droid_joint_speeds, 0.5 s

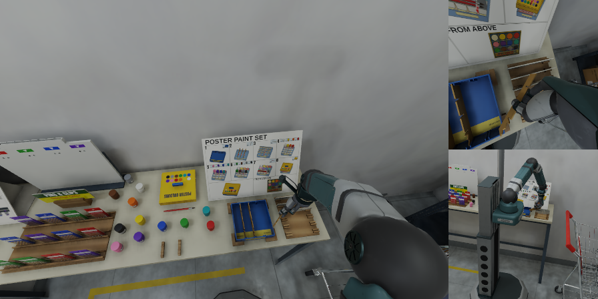R joints -68 50 90 46 36, 219 473 72, -54 -39 -74, 66 36 -66, 0, tips 34 52 117, 21 44 119, 5 40 64. Torso joints 729. Base. Head 83 52. Camera -51 248 825, 8 62 -78, 99 -12 0

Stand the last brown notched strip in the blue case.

[-0.13, -0.02, 0.04, -0.08, -0.54, 1.00, 0.000, 0.000, 0.000, 0.000, 0.000, 0.000, 0.000, 0.000, 0.000, 0.000, 0.000, 0.000, 0.000, 0.00, 0.00]
